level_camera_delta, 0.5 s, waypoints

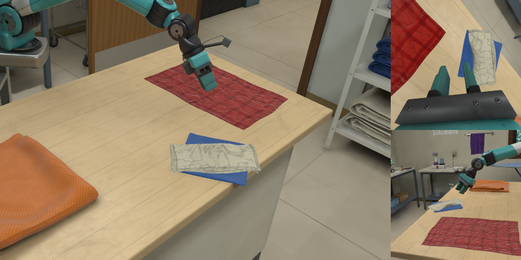R 121 673 1270, 52 82 -23, 18 -36 -92, 30. Camera 823, 7 55 83, 99 -12 0

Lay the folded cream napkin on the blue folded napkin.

done
